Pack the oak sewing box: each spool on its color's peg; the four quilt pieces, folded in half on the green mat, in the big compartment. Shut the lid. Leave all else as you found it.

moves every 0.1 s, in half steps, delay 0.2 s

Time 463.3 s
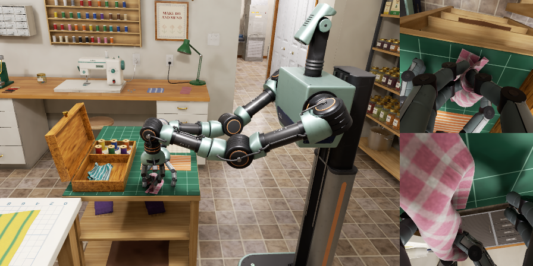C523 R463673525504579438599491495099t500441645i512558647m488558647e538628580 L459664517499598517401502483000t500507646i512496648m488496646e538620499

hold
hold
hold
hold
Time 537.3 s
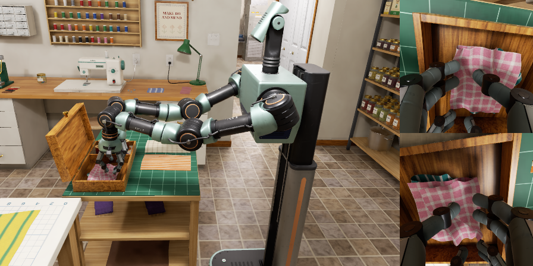C523 R411660555493599490600507499015t500483646i512516646m488515647e492612583 L413660531492599507401493487016t500517646i512484647m488484647e496612512

R492474500 L492472498502500506500
R494478500498500504500 L492476498502500504500
R494482500498500504500 L494482498502500504500
R498486500498500504500 L498488498
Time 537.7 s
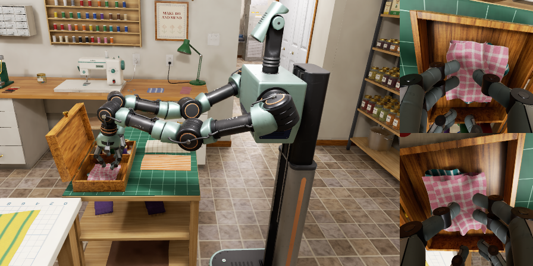C523 R409655554489599488599511498015t500483646i512516646m488515647e491611584 L410655531488599509401489487016t500517646i512484647m488484647e495611512

L502494500
hold
hold
hold
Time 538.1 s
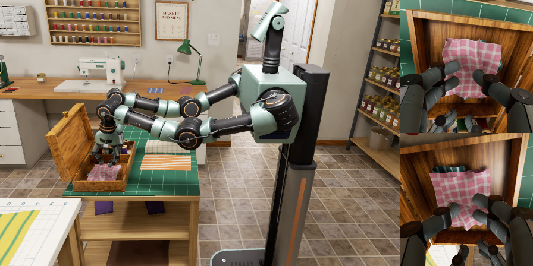C523 R407652554487598487599513498015t500483646i512516646m488515647e490610584 L409653531486599509402487487016t500517646i512484647m488484647e495610512

hold
R502498500
hold
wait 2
L504496498
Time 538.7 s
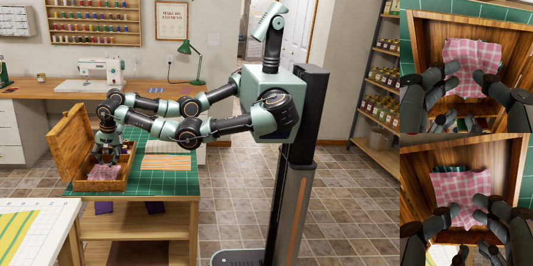C523 R407652554487598487599513498015t500483646i512516646m488515647e490610584 L409653531486599509402487487016t500517646i512484647m488484647e495610512

L504496494 B500498500
L505498490 B500495500
R504498502 L505498486 B500493500
L505498486 B501491500
L507498482 B501490500
